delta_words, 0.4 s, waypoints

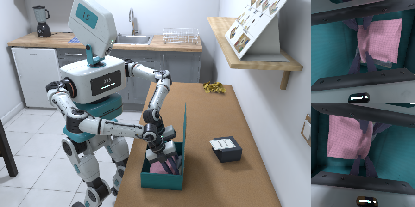R 89 827 877, 43 90 5, 90 -43 0, 20. L 93 824 982, 44 90 -5, -90 44 0, 20. Base. Camera 1673, 0 47 88, 100 0 0

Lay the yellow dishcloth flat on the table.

R left 14 up 40 away 2 tipleft 1 L left 16 up 41 away 4 tipleft 1 B500500500
